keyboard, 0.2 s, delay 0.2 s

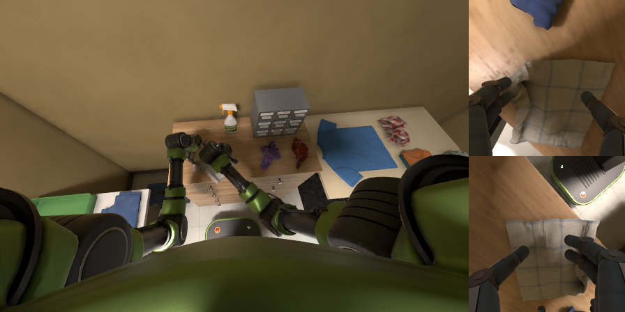R -51 771 353, 1 100 0, -56 0 -83, 49, tips 0 -34 145, 12 33 146, -12 33 146. L -202 787 417, 0 100 0, 55 0 84, 98, tips 0 58 145, 12 -57 147, -12 -57 147. Base. Camera 1015, 0 89 46, 100 0 0

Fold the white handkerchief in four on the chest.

R> a4 f2 s3
